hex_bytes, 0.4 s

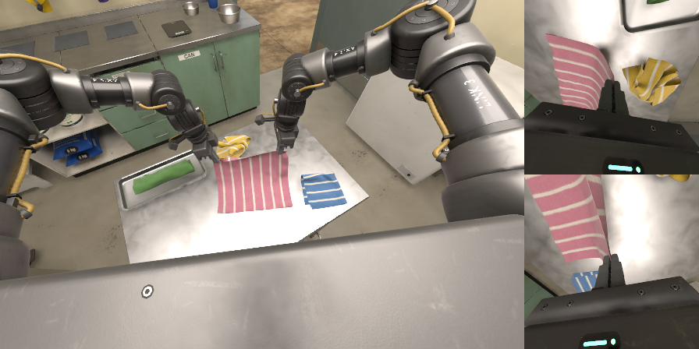R 70 554 423, -7 100 -5, -13 4 99, 2. L -170 567 393, 21 98 -1, -12 4 99, 2. Base. Head -7 60. Camera 1534, 1 87 50, 100 -1 0

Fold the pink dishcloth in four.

7E268287866A7F77F8FFF8246AE8666767FD854FFF800800800800800
